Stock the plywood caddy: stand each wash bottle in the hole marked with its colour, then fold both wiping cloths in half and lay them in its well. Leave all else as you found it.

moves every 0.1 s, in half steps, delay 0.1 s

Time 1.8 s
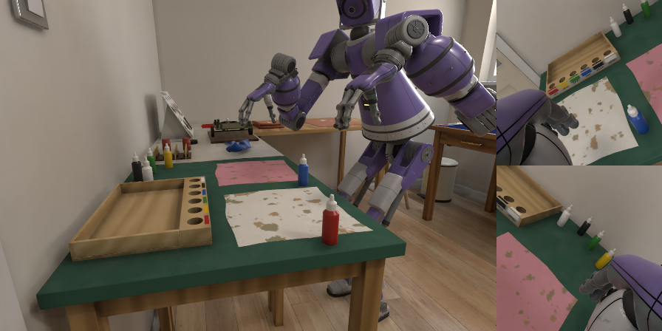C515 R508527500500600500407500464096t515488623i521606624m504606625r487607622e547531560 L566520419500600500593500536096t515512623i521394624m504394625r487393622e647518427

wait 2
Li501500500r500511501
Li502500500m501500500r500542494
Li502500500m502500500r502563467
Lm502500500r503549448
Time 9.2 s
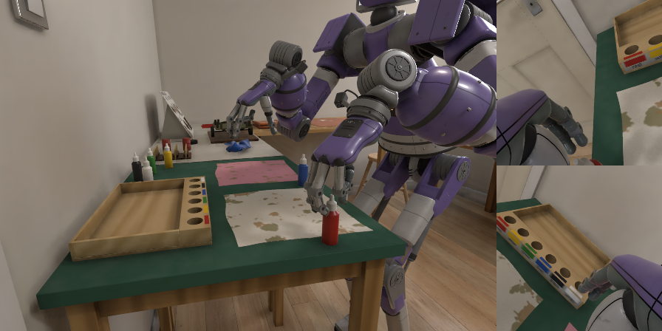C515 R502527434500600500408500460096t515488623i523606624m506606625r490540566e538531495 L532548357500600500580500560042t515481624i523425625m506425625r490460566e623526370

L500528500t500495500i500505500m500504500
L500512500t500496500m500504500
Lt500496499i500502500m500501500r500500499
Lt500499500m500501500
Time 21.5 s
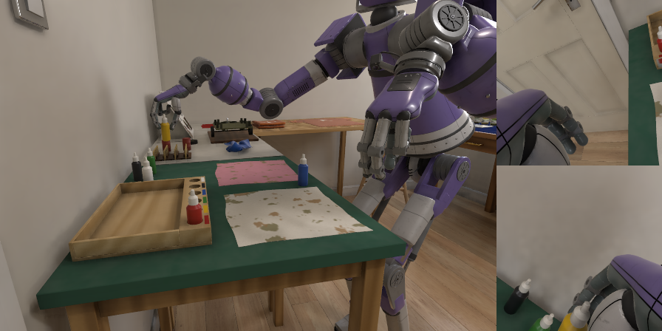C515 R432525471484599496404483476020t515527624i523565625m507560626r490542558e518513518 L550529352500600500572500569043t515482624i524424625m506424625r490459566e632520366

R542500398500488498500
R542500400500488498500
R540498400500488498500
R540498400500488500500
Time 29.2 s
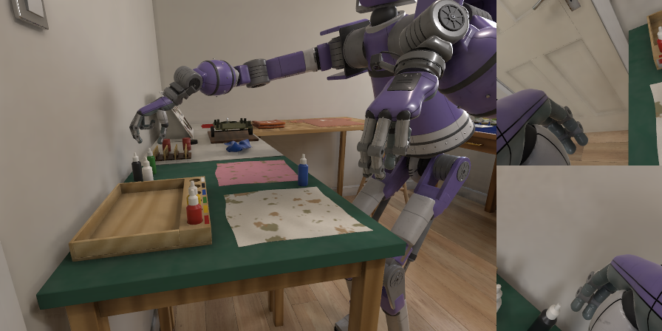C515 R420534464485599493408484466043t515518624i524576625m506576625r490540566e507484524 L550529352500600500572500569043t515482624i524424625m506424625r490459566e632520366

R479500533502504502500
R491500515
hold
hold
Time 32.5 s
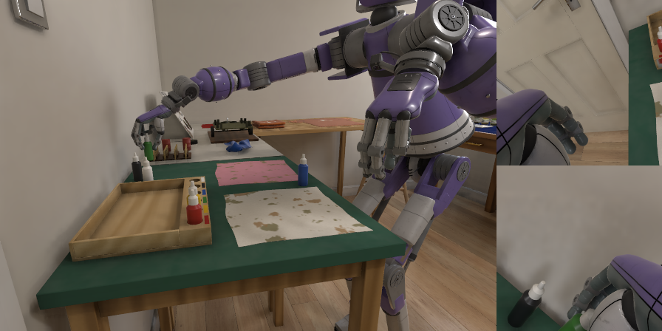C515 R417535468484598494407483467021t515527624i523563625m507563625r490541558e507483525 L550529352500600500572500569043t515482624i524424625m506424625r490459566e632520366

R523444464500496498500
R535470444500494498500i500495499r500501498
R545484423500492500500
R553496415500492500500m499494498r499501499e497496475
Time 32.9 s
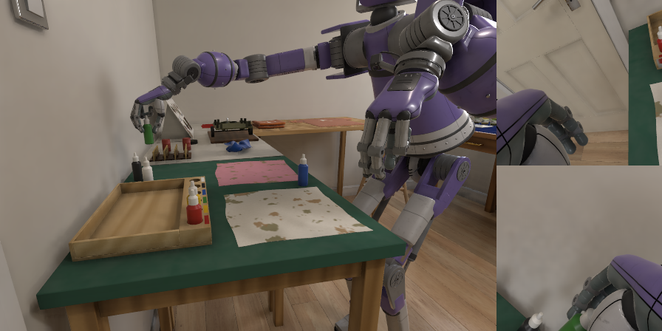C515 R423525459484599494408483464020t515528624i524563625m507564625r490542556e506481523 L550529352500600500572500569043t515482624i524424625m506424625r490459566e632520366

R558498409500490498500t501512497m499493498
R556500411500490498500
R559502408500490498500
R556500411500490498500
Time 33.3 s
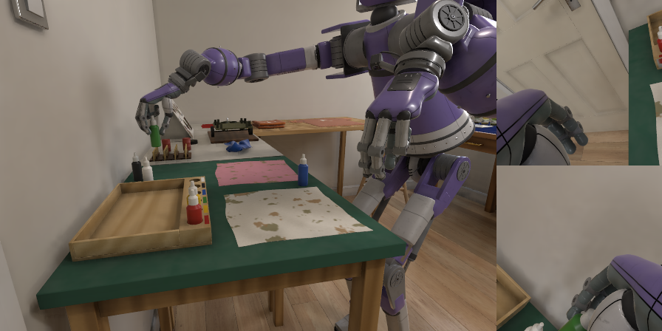C515 R435525440485599493411484458020t515528624i524563625m506563626r489543555e505481515 L550529352500600500572500569043t515482624i524424625m506424625r490459566e632520366

R558500409500490498500e500496449
R558500409500490498500
R558498409500490500500
R559498408500490500500
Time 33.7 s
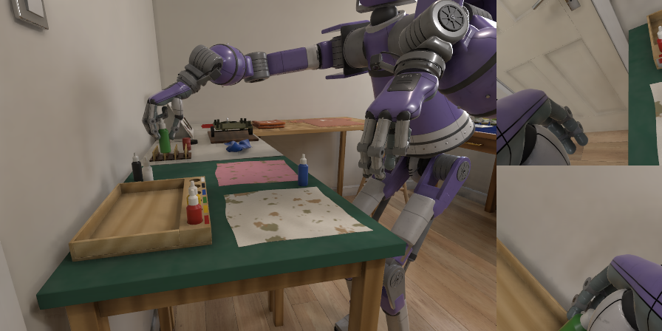C515 R447525421487599493414485452020t515528624i524563625m506563626r489543556e506481504 L550529352500600500572500569043t515482624i524424625m506424625r490459566e632520366

R556500409500490498500
R556500409500490498500e516494430
R558500409500490500500e518492428
R555500417500492500500
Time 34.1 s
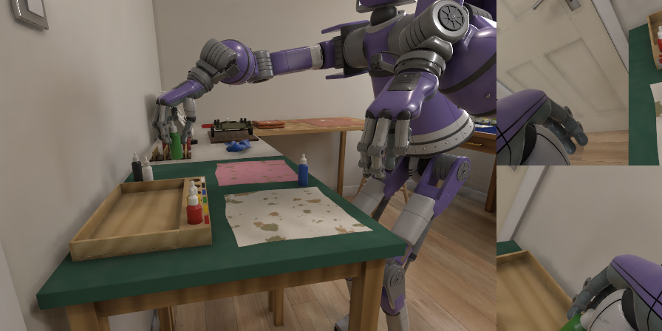C515 R459525402489599492417486445020t515528624i524563625m506563626r489543556e509480489 L550529352500600500572500569043t515482624i524424625m506424625r490459566e632520366

R547506428500492500500
R533522447500494500500
R521540467500496500500
R511558484
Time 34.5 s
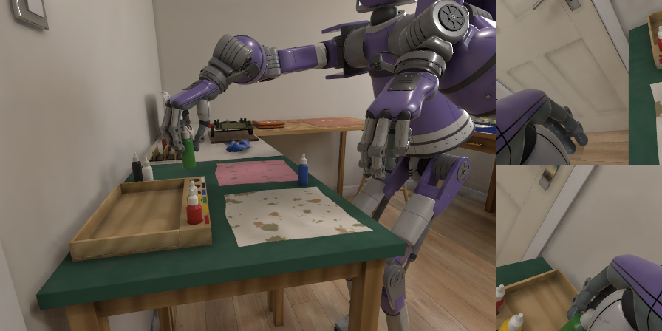C515 R468528388489599492420487441020t515528624i524563625m506563626r489543556e514483479 L550529352500600500572500569043t515482624i524424625m506424625r490459566e632520366

R503564494
R500554500
R500532500
R500516502
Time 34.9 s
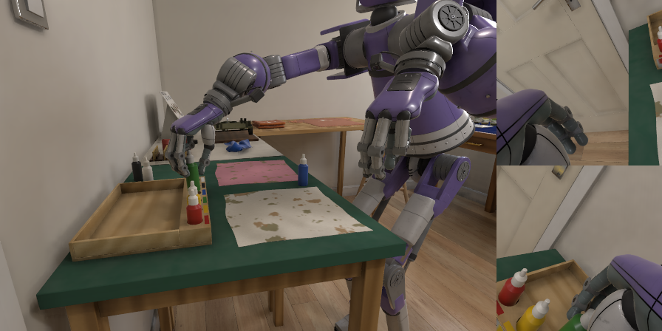C515 R469539387489599492420486441020t515528624i524563625m506563626r489543556e516488477 L550529352500600500572500569043t515482624i524424625m506424625r490459566e632520366

hold
hold
hold
R500502500
R502506500502500502500
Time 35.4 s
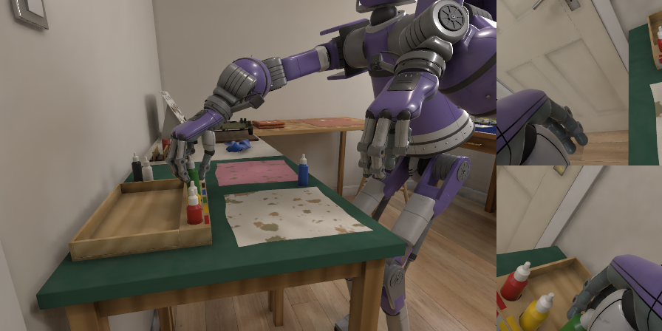C515 R469541387489599492420486441020t515528624i524563625m506563626r489543556e516489477 L550529352500600500572500569043t515482624i524424625m506424625r490459566e632520366

R502510500e500498500
R502512500e500498500
R500516502
R502522500
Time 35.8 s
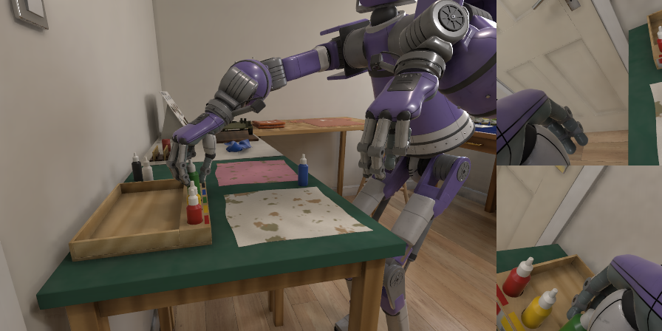C515 R469543387488599492421486441020t515528624i524563625m506563626r489543556e516489477 L550529352500600500572500569043t515482624i524424625m506424625r490459566e632520366

R502528500
R500530500
R500524500
R500514498
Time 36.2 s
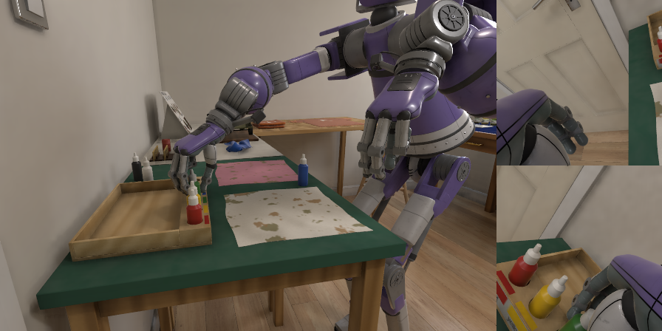C515 R469549387488599493421486441020t515528624i524563625m506563626r489543556e517492476 L550529352500600500572500569043t515482624i524424625m506424625r490459566e632520366

R500506500
hold
hold
hold
Rt500506499i499497500m500497499
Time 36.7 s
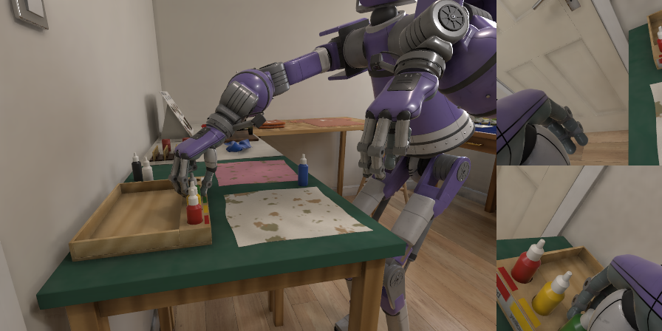C515 R469550387488599492421486441020t515528624i524563625m506563626r489543556e518493476 L550529352500600500572500569043t515482624i524424625m506424625r490459566e632520366

Rt501500500i500499500m500499500
Rt500499500i500501500m500501500
Rt500499500i500502500m500502500
Rt500499500i500503500m500503500
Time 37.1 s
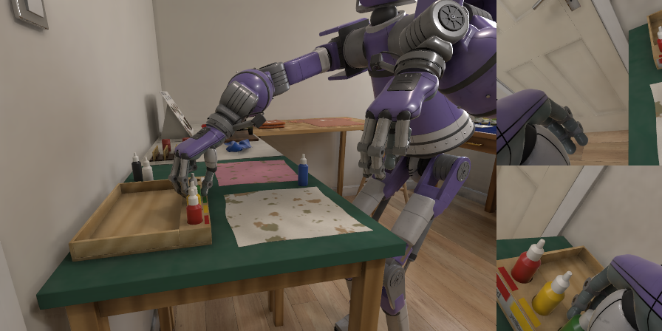C515 R469550387488599492421486441024t515526625i524564626m506565626r489543556e518493476 L550529352500600500572500569043t515482624i524424625m506424625r490459566e632520366

Rt500498500i500503500m500503500
Rt500496500i500506500m500506500r500499504
Rt500497500r500499505
Rr501499505
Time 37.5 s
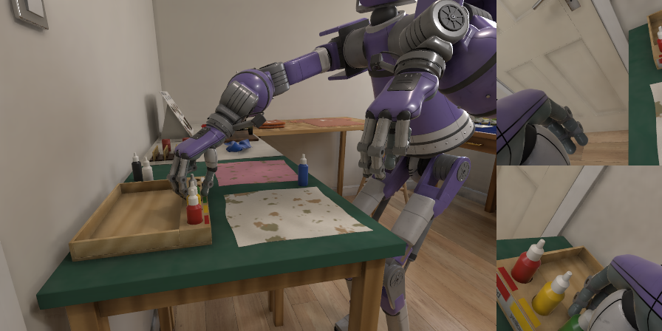C515 R469550387488599492421486441033t515523625i524570626m506571626r489542559e518493476 L550529352500600500572500569043t515482624i524424625m506424625r490459566e632520366

Rr501499505
Rr500499505
Rr500499504
R500496500t500496500i500504500m500504500
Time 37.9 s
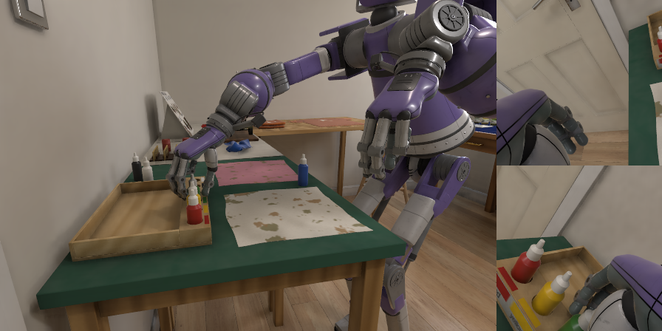C515 R469550387488599492421486441034t515522625i524571626m506572626r490541565e518493476 L550529352500600500572500569043t515482624i524424625m506424625r490459566e632520366

R500484500i500505500
R500464500
R500444500
R506436503t500499500m500501499
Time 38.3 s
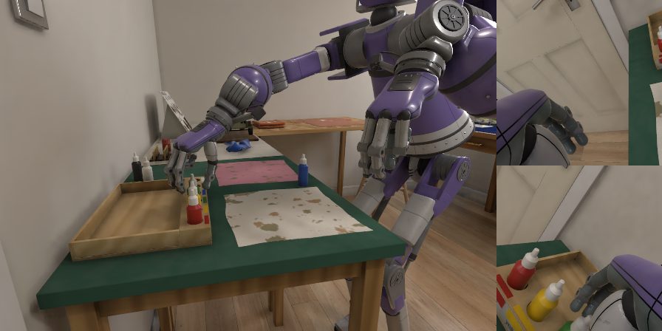C515 R469543387488599492421486441042t515519625i524576626m506575626r490540566e516490477 L550529352500600500572500569043t515482624i524424625m506424625r490459566e632520366

R513438509500498500500e479466522
R531454520502494498500
R548478534503490496500
R567492546503486496500
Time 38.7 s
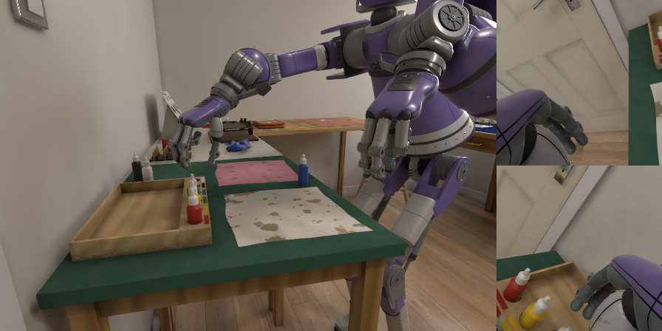C515 R475533391489599493423487438043t515518625i524576626m506576625r490540566e511485485 L550529352500600500572500569043t515482624i524424625m506424625r490459566e632520366

R579500554505484497500
R587502558505482495500e483502566
R590504560505482493500e485500564
R588504560505482493500e489500557
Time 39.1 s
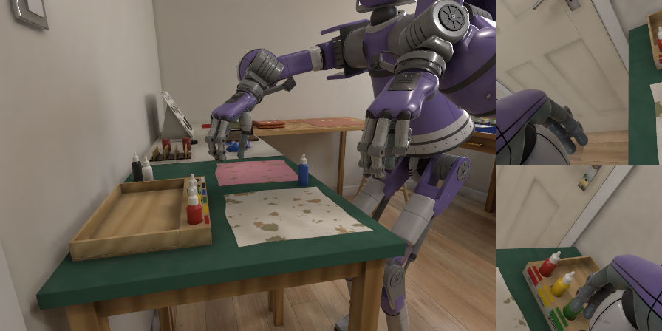C515 R493533403492599494431490428043t515518625i524576626m506576625r490540566e507486499 L550529352500600500572500569043t515482624i524424625m506424625r490459566e632520366

R589506558505482495500e494504552
R591504558505482495500e497502548
R589502558505482493500e497502544
R588504560505482493500e498504540
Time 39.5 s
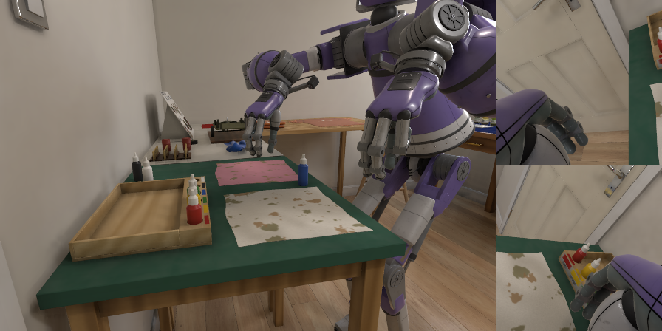C515 R512534416495600496440494420043t515518625i524576626m506576625r490540566e506487510 L550529352500600500572500569043t515482624i524424625m506424625r490459566e632520366

R590504560505482495500e501504537
R585504555505484495500e503506527
R574504547505486495500e502504521
R558504538505488495500
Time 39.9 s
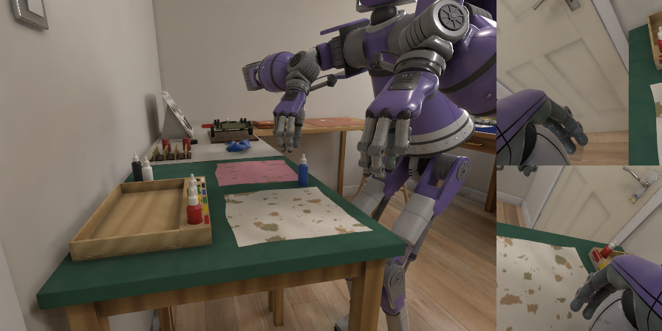C515 R529534427499600499450498414043t515518625i524576626m506576625r490540566e507488517 L550529352500600500572500569043t515482624i524424625m506424625r490459566e632520366

R540500526503492496500
R522502514502496498500
hold
hold
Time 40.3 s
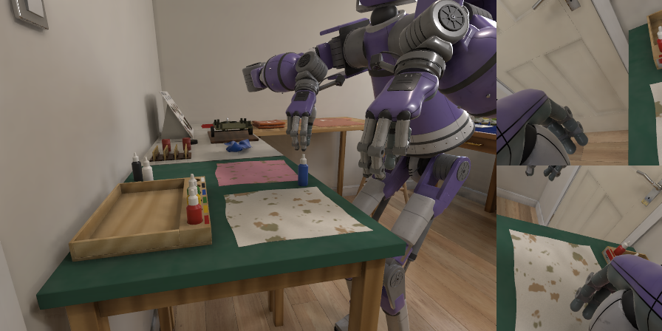C515 R535535431500600500453500412043t515518625i524576626m506576625r490540566e507488518 L550529352500600500572500569043t515482624i524424625m506424625r490459566e632520366

R500500500
hold
R500504500
R498512502
R498528502
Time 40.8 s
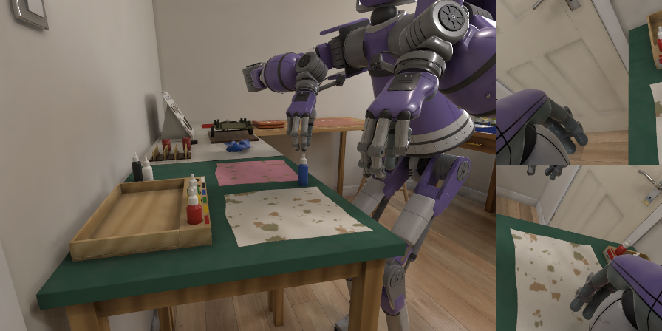C515 R535536431500600500453500412043t515518625i524576626m506576625r490540566e507489518 L550529352500600500572500569043t515482624i524424625m506424625r490459566e632520366

R498546502
R498556500
R500560500e509530506
R500550500t500506500i499493499m500495500
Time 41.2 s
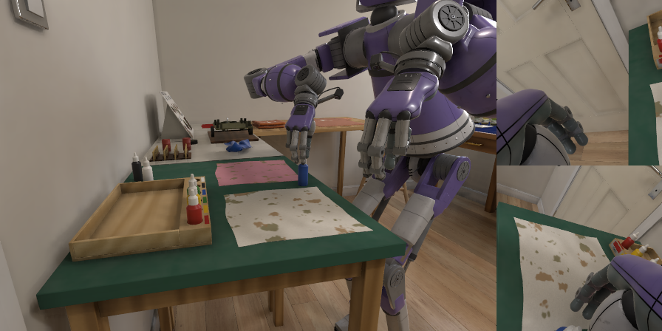C515 R534547431500600500453500412043t515518625i524576626m506576625r490540566e509495519 L550529352500600500572500569043t515482624i524424625m506424625r490459566e632520366

R502534500
R502518500t500505500i500495500m500495500
R500508500i500499500m500499500
R500502500t500506499i500497500m500497500r500500499
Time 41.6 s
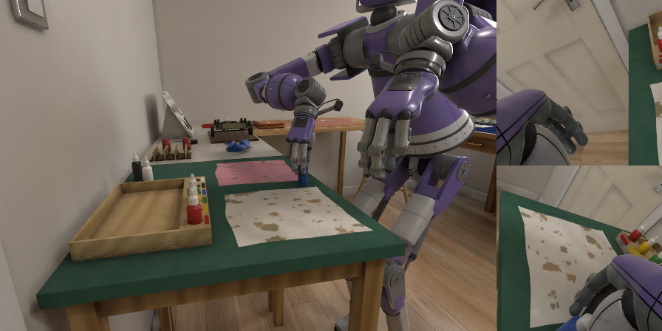C515 R535552431500600500453500412031t515524625i524569625m506571625r490540566e510498520 L550529352500600500572500569043t515482624i524424625m506424625r490459566e632520366

Rt500501500i500499500m500499500r500500501
Rt500505499i500497500m500497500r500500499
Rt500503500i500496500m500496500r500500501
Rt500504500i500495500m500496500
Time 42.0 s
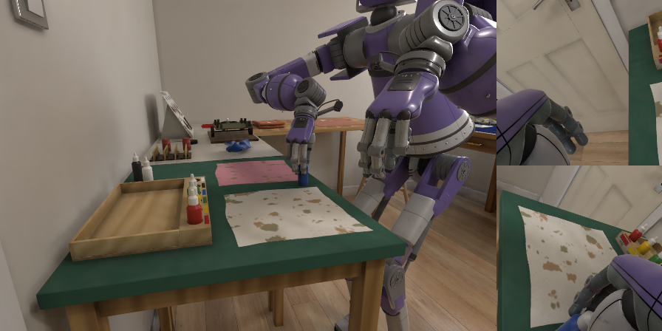C515 R535552431500600500453500412024t515528624i524566625m506568625r490540565e510498520 L550529352500600500572500569043t515482624i524424625m506424625r490459566e632520366

Rt500498500i500499500m500495500
Rt500498500i500501500m500495500
Rm500495500
Rt500506499i500497499m500500499r500500499
